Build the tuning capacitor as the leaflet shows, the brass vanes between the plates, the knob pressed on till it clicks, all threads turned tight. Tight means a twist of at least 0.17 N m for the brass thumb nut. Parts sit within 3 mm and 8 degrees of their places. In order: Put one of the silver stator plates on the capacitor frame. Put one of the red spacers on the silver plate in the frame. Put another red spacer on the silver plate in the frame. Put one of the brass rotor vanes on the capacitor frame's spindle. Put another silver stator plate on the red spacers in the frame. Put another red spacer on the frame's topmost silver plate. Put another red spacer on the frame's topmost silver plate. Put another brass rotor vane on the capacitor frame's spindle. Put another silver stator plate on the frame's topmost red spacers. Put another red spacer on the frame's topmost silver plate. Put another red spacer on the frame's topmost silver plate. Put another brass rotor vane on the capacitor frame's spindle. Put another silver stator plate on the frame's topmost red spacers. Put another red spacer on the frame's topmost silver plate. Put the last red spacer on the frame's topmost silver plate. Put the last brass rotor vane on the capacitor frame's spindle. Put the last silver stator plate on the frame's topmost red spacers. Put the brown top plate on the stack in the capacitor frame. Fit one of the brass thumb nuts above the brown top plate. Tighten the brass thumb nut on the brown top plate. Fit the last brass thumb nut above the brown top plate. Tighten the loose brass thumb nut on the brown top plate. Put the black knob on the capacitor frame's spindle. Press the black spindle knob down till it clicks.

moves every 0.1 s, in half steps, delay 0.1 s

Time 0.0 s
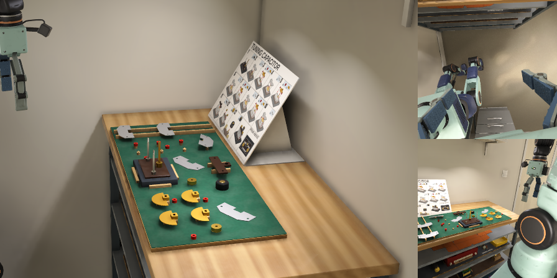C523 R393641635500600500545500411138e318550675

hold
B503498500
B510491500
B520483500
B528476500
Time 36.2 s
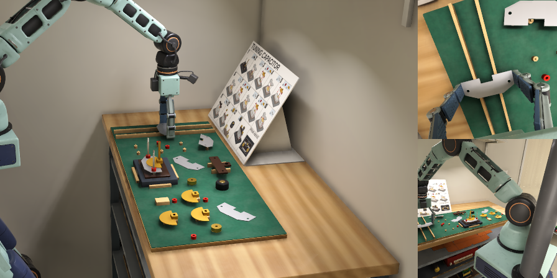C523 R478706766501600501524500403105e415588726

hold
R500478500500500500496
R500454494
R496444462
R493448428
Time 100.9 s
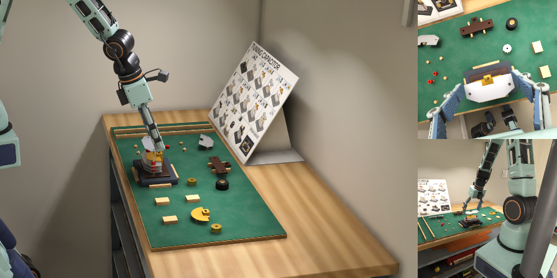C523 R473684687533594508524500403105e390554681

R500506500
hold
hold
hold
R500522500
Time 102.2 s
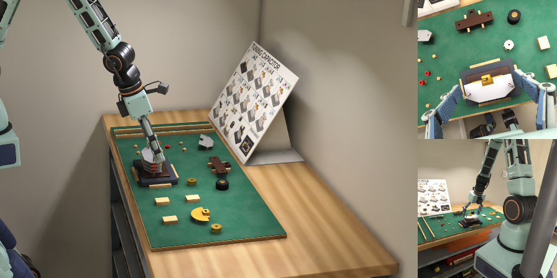C523 R473692687533594508524500403114e397557681

R500476500
R500450500
R498438499
R500442506500500500460
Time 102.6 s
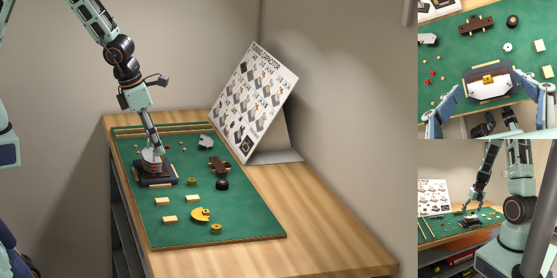C523 R473684687533594508524500403114e390554681

R507456543498500508460
R513472582496500515460
R517488604495500517460
R516498606495500517460
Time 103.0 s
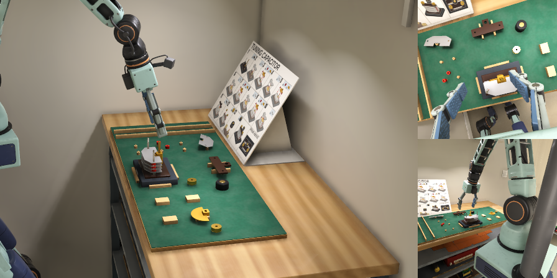C523 R476676704524597506524500403075e390554688

R514506608495500517460
R515518606495500517460
R512542592497500518470
R512566578497500518500
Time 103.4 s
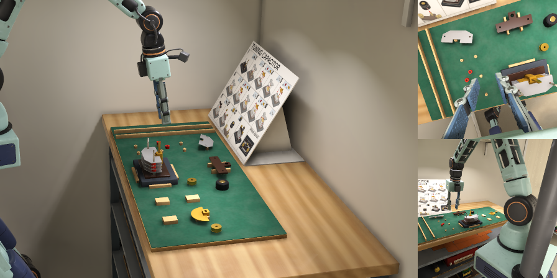C523 R478681724512599502524499403025e401562701

R509586565497500518500
R507588552498500516500
R503558528499500510500
hold
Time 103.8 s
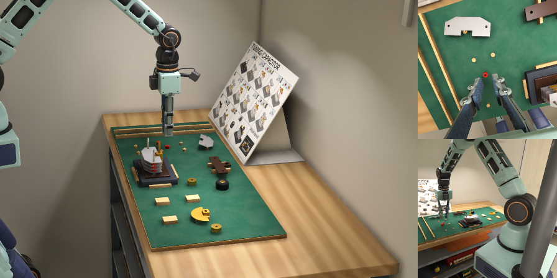C523 R480697735500600499524499403024e413575711

hold
hold
R502520501
R501540502
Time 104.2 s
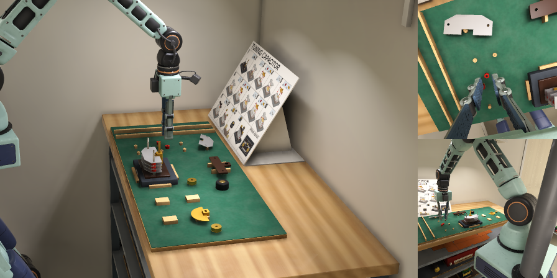C523 R480698734500600500524500403024e414575711

R500546500
R500536500
R500518500
hold
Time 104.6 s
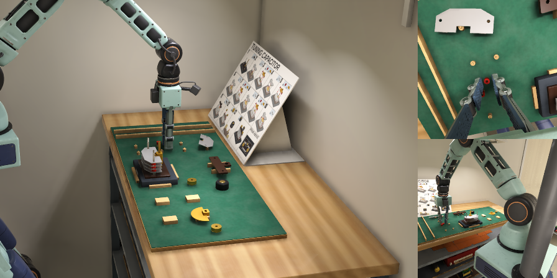C523 R480706735500600500524500403024e417579712

hold
R500500500501500498486
hold
hold
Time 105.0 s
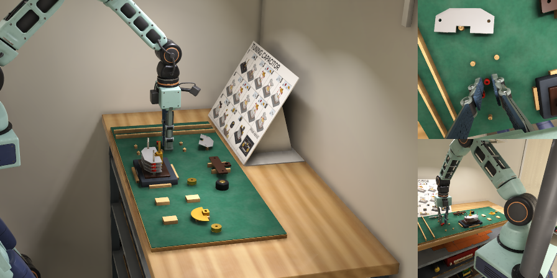C523 R480706735501600500524500403012e417578712

hold
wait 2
R500472500
R499444496
R490432475
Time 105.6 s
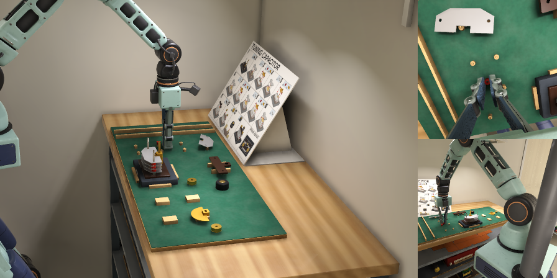C523 R480702735501600500524500403012e414575711

R483436450
R480438436
R481436435
R481438435499500502500
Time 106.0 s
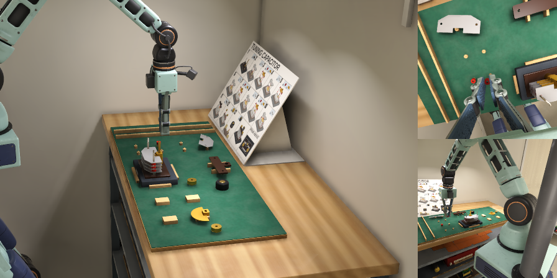C523 R476688724502600501524500403012e406566702

R479442434
R477454425
R474470422
R476504423
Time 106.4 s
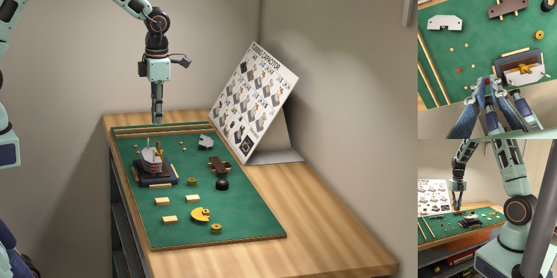C523 R471676706501600501524500403012e398559693

R481530435
R488528461
R495510486
hold
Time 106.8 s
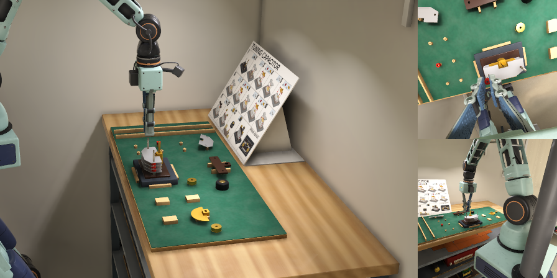C523 R468681697501600501524501403012e397558690

hold
hold
R500506500
R500510500
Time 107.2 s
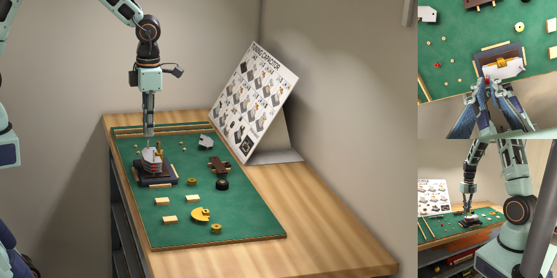C523 R468681697501600500524500403012e398558690

R500510500
R500508500
R500508500
R500508500
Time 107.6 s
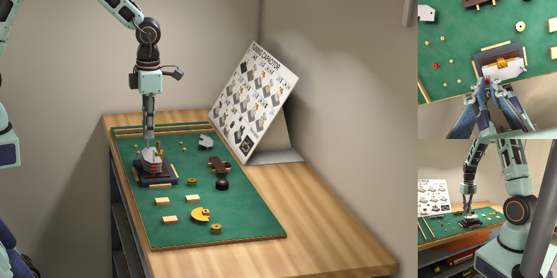C523 R468683697501600500524500403012e399559690

hold
R500502500
hold
hold
R500520500
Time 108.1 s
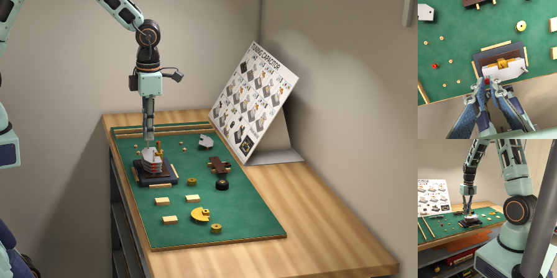C523 R468684697501600500524500403012e399559690

R500538500
R500536500
R500520500500500500509
R500508500
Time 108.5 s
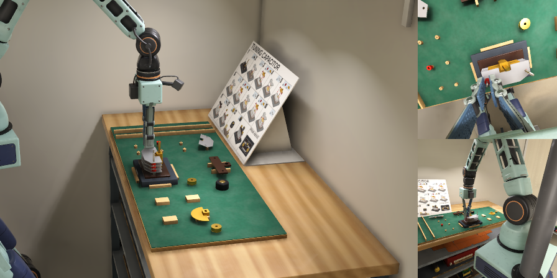C523 R468690697501600500524500403013e403561692

hold
hold
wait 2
R500478500
R500456500
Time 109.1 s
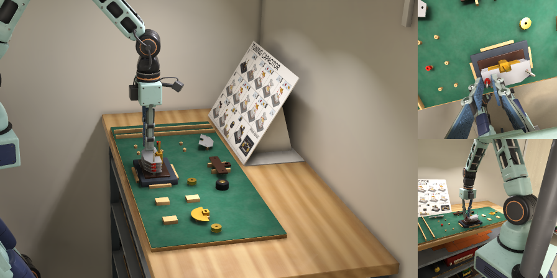C523 R468690697500600500524500403021e402561691

R500446500
R500450506500500500503
R505462543
R511476580
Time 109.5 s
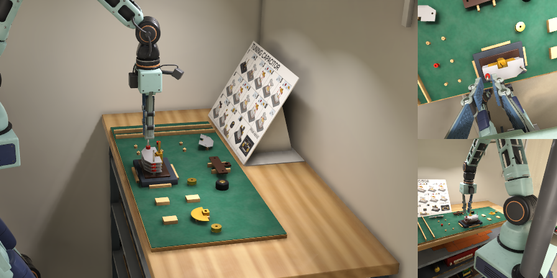C523 R468679699501600500524500403023e397558691

R512506599e516518546
R512532599
R511552594
R511560590
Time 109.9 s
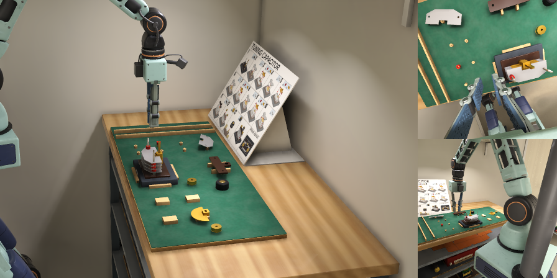C523 R471682719500600500524500403024e402563701

R512562586
R509558579
R507536550
R502512517
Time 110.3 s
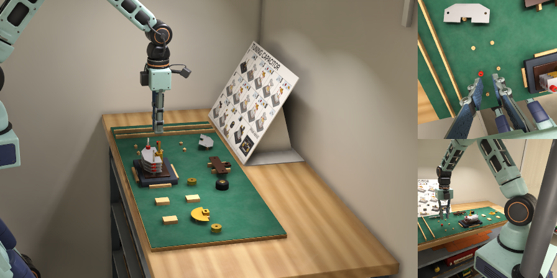C523 R473695737500600500524500403024e409571711

R500498500
hold
hold
hold
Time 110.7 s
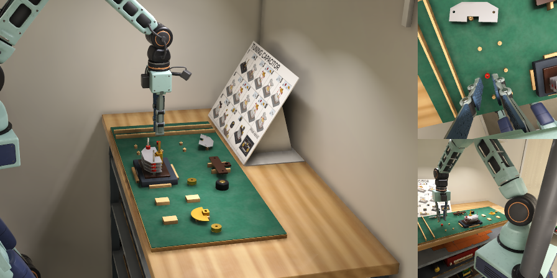C523 R473695738501600500524500403024e408571711

R501520498
R501540498
R500544500
R500534500
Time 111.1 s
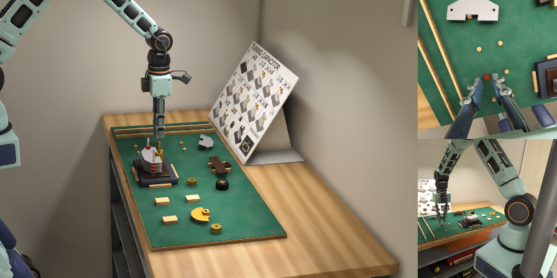C523 R473700737500600500524500403024e411574712

R500520500
hold
hold
R500498500500500500486
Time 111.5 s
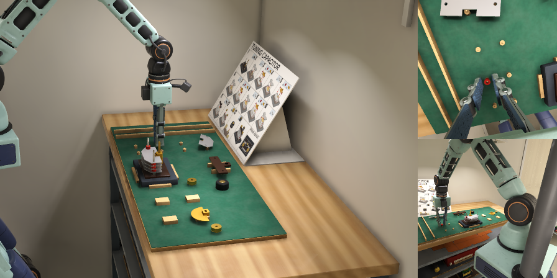C523 R473704737501600500524500403024e412575713

hold
hold
hold
hold
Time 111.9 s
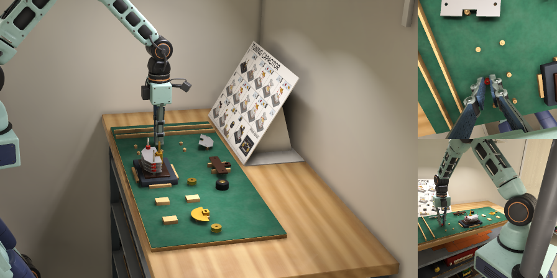C523 R473704737501600500524500403013e412575713

R500500500500500500497
R500500500500500500505
hold
hold
R500478500
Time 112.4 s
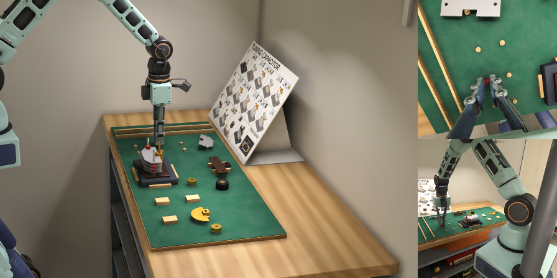C523 R473704737501600500524500403012e412575713

R500456494
R499438465
R500432434
R500428417
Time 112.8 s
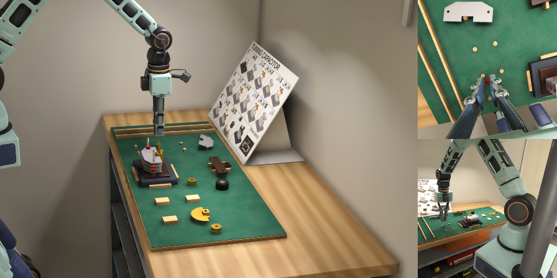C523 R473692730501600500524500403012e407568707

R500430417
R501436415
R500442409
R499462398
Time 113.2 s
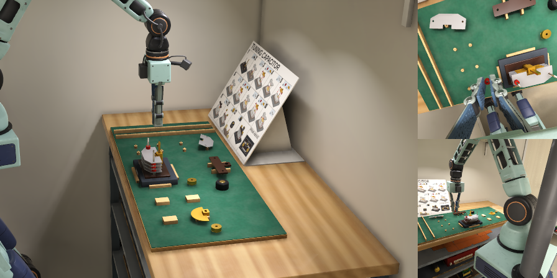C523 R473678711501600501524500403012e400560695

R501482392
R503494393
R501502392
R499520398
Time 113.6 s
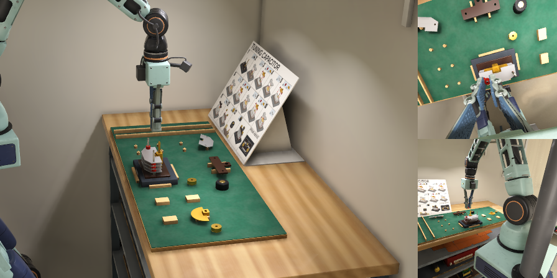C523 R473675688501600501524501403012e399558687

R500536411
R503528445
R501510482
hold
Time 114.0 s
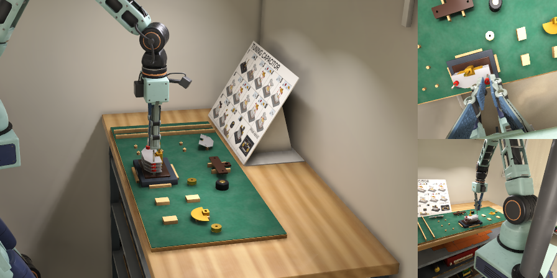C523 R473681676500600501524501403012e402559684

R499500502
hold
R500504500
R499510502
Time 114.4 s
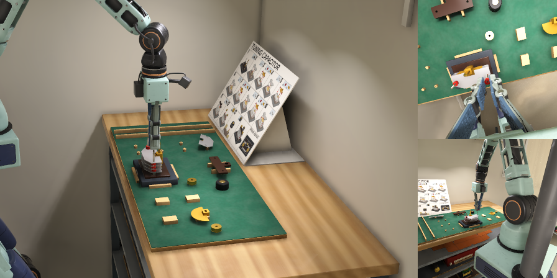C523 R473681676501600500524500403012e402559684

R499512502
R500508500
R500506500
R500508500
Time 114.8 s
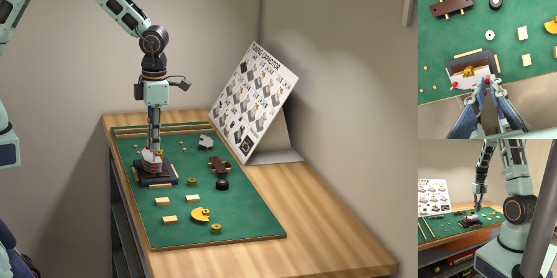C523 R473683676500600500524500403012e403560684

hold
hold
hold
R500520500
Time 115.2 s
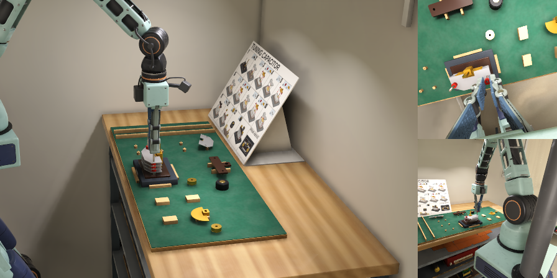C523 R473684676501600500524500403012e404560684

R500538500
R500536500
R500520500500500500510
R500508500500500500509
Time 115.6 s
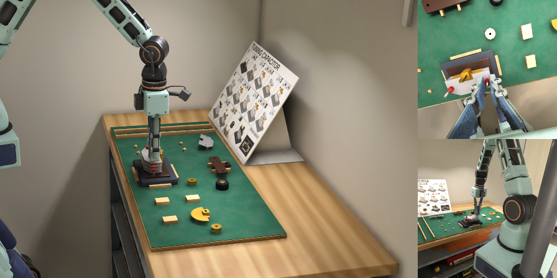C523 R473690676500600500524500403013e407562684

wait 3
R500500500
hold
hold
R500478500
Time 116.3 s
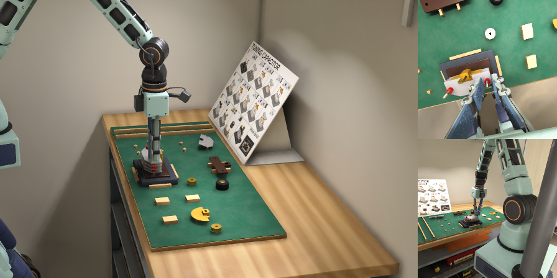C523 R473690676500600500524500403022e408563685

R500456500
R500446500
R504450495500500500507
R523462469
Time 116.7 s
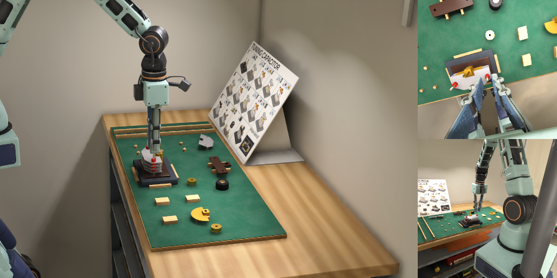C523 R473680676501600500524500403022e402559684

R544474439
R554496424
R557514420
R554528424
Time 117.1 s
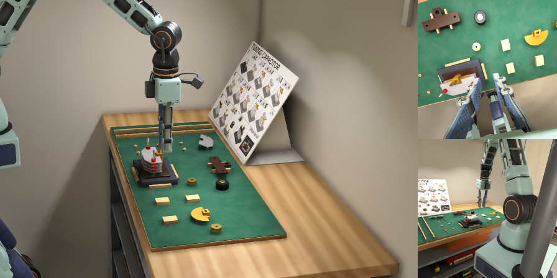C523 R484678661500600500524500403029e410564679

R554532424e558544477
R554534426
R553536427
R554536426499500498500
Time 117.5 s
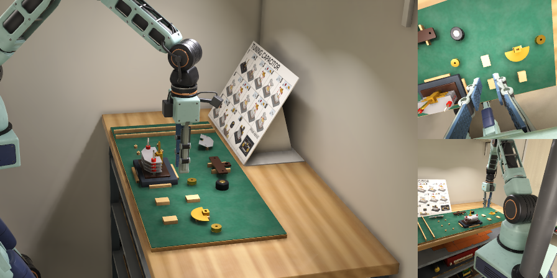C523 R495685645499600500524501403029e423575673

R554536426
R553536427
R550534433
R531520457
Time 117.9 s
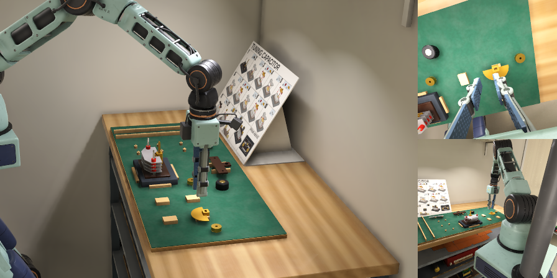C523 R507693629500600500524500403029e434588663

R510506486
hold
hold
R500520500
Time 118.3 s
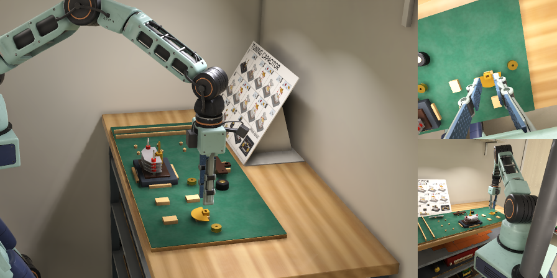C523 R508694627500600500524500403029e435590662

R500538500
R500544500
R500536500
R499522502
